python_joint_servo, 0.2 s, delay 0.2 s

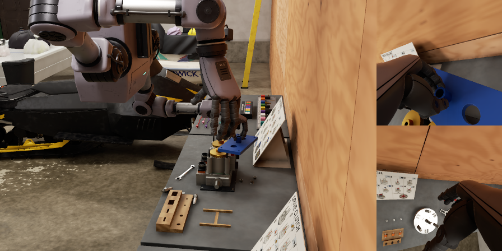R joints 1 118 97 -71 82 -137, 376 -457 1452, -40 23 -89, 71 -54 -46, 96, tips 15 -12 123, 26 105 124, 5 106 125, -16 106 122, -40 102 103. L joints -16 29 113 -1 -70 55, 391 453 1053, 1 -1 -100, -78 -63 0, 17, tips 15 -31 124, 22 -64 126, 5 -61 125, -12 -43 56, -28 -40 51. Torso joints 698. Base. Camera 482 -1359 1753, -16 93 -33, 99 16 -2
right.servo_j([0.013, 2.063, 1.696, -1.231, 1.432, -2.397])
right.gripper.move(0.096)
right.move_thumb(0.015, -0.012, 0.123)
right.move_index(0.026, 0.105, 0.124)
right.move_middle(0.005, 0.106, 0.125)
right.move_ring(-0.016, 0.106, 0.122)
right.move_little(-0.040, 0.102, 0.103)
left.servo_j([-0.288, 0.515, 1.974, -0.017, -1.228, 0.953])
left.gripper.move(0.017)
left.move_thumb(0.015, -0.031, 0.124)
left.move_index(0.022, -0.064, 0.126)
left.move_middle(0.005, -0.061, 0.125)
left.move_ring(-0.012, -0.043, 0.056)
left.move_little(-0.028, -0.040, 0.051)
torso.move(0.698)
base.move(0.000, 0.000, 0.000)

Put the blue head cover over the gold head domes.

right.servo_j([0.011, 2.066, 1.696, -1.230, 1.429, -2.397])
left.servo_j([-0.601, 0.883, 1.994, 0.048, -1.180, 1.559])
left.gripper.move(0.002)
left.move_thumb(0.019, -0.061, 0.112)
left.move_index(0.020, -0.045, 0.119)
left.move_middle(0.005, -0.049, 0.119)
left.move_ring(-0.012, -0.042, 0.056)
left.move_little(-0.028, -0.040, 0.050)
